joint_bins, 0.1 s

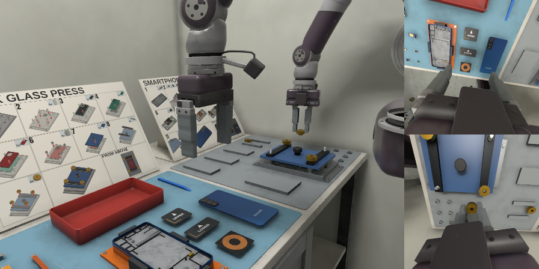R joints 3 12 46 93 8 30 -114, 409 -193 96, 0 6 -100, 97 25 1, 25. L joints 21 24 -2 127 0 32 -20, 369 307 175, 1 0 -100, 2 -100 0, 88. Torso joints 800. Base. Camera 38 686 322, 65 -72 -25, -75 -66 -4

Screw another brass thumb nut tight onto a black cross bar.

124 120 132 136 127 125 98 45 128 128 128 128 128 128 128 240 128 128 128 128
